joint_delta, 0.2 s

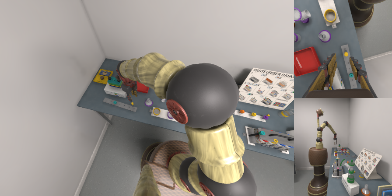R joints -53 7 30 93 0 50 154, 359 427 214, 0 -1 -100, -98 20 0, 40. Torso joints 280. Base. Camera 37 217 892, 45 14 -88, 30 -95 0

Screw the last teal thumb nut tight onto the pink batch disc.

R462562479429503527481500 B500500500
